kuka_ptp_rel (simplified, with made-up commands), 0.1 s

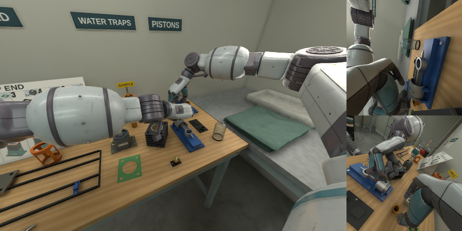R joints -29 116 63 85 136 -74 -77, 741 -417 81, 1 -1 -100, 4 100 -1, 32, tips 21 22 153, 22 95 155, 8 54 93. L joints 133 10 -100 107 42 -26 2, 650 -367 82, 65 -42 -64, 43 89 -15, 7, tips 24 -37 133, 27 -75 136, 9 -55 85. Torso joints 267. Base. Camera 256 -50 415, 69 -48 -55, -57 -82 0

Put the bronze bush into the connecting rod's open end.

R: PTP_REL {A1 -0.63, A2 0.14, A3 -0.23, A4 0.03, A5 0.00, A6 0.74, A7 -0.40}
R: GRIP(31.9)
L: PTP_REL {A1 1.01, A2 0.23, A3 0.05, A4 0.20, A5 1.14, A6 0.20, A7 -0.17}
L: GRIP(12.5)
L: SET_thumb({thumb_x 0.0, thumb_y -1.4, thumb_z 0.0})
